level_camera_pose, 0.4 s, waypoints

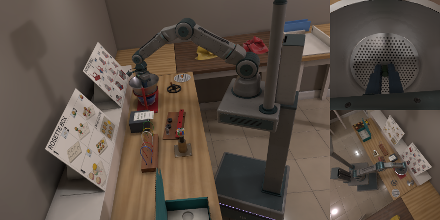R -245 886 1511, 0 100 0, -57 0 82, 11. Base. Camera 995, -7 58 81, 99 13 0
R439722628500600500443500582011 B500500500

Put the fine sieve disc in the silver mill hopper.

R439722628501600501444500583000
